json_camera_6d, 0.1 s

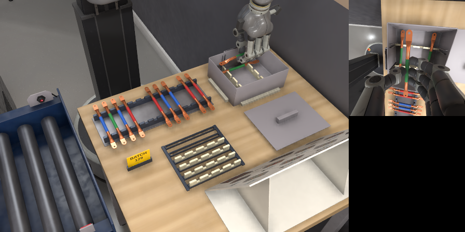R 238 -219 1182, -6 57 82, 49 73 -48, 4, tips 0 -14 175, 30 13 178, 0 13 178, -30 13 178. Base. Camera 1714, -1 -66 -75
{"arm": {"position": [0.238, -0.219, 1.182], "rotation": [0.871, -0.371, 0.324, 0.488, 0.732, -0.475], "gripper": 0.004, "thumb": [0.000, -0.014, 0.175], "index": [0.030, 0.013, 0.178], "middle": [0.000, 0.013, 0.178], "ring": [-0.030, 0.013, 0.178]}, "base": [0.000, 0.000, 0.000]}

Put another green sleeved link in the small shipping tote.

{"arm": {"position": [0.246, -0.214, 1.192], "rotation": [0.890, -0.346, 0.296, 0.453, 0.742, -0.495], "gripper": 0.000, "thumb": [0.000, 0.000, 0.169], "index": [0.030, 0.006, 0.175], "middle": [0.000, 0.006, 0.175], "ring": [-0.030, 0.006, 0.175]}, "base": [0.000, 0.000, 0.000]}
